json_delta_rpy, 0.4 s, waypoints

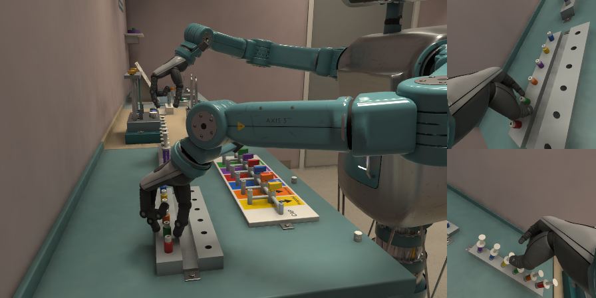R 632 -195 194, -2 24 -97, 100 10 0, 21, tips 15 22 124, 15 72 125, 6 44 74. L 616 263 41, 0 0 -100, -87 50 0, 15, tips 15 -25 124, 15 -68 125, 6 -43 75. Base. Camera 573 833 335, -10 -96 -26, -99 10 0

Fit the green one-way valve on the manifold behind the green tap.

{"right": {"position": {"x": -0.5, "y": 0.0, "z": -0.3}, "rotation": {"roll": -0.3, "pitch": 0.0, "yaw": -0.4}, "thumb": {"thumb_x": 0.1, "thumb_y": -0.4, "thumb_z": 0.1}, "index": {"index_x": -0.3, "index_y": 0.2, "index_z": 0.0}, "middle": {"middle_x": -0.2, "middle_y": 0.1, "middle_z": -0.1}}, "left": {"position": {"x": -0.1, "y": 0.3, "z": 0.1}, "rotation": {"roll": -0.4, "pitch": -0.2, "yaw": -0.1}, "grip": 0.08, "thumb": {"thumb_x": 0.0, "thumb_y": -5.0, "thumb_z": 0.0}, "index": {"index_x": 0.0, "index_y": 4.0, "index_z": 0.0}, "middle": {"middle_x": -0.2, "middle_y": -0.1, "middle_z": -0.6}}, "base": {"forward": -0.1, "left": -0.6, "turn_left": 0.0}}
